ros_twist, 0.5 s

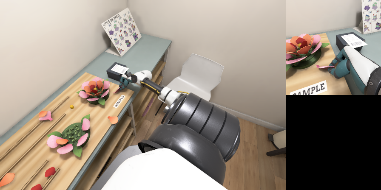R 506 -417 41, 30 57 -77, 92 -40 7, 0, tips 15 27 124, 19 39 121, 7 45 63, -10 41 57, -22 42 51. Base. Head -53 53. Camera 35 -65 691, 36 -48 -80, -80 -60 0

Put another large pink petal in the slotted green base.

twist: {linear: {x: 0.001, y: 0.001, z: 0.019}, angular: {x: 0.00, y: 0.00, z: 0.00}}
gripper: {position: 0.000}
thumb: {thumb_x: 0.005, thumb_y: -0.015, thumb_z: 0.006}
index: {index_x: -0.003, index_y: 0.019, index_z: 0.009}
middle: {middle_x: 0.000, middle_y: 0.000, middle_z: 0.000}
ring: {ring_x: 0.001, ring_y: 0.003, ring_z: -0.002}
little: {little_x: 0.000, little_y: 0.000, little_z: 0.000}
cmd_vel: {linear: {x: 0.000, y: 0.000}, angular: {z: 0.000}}
head: {pan: 0.00, tilt: 0.00}
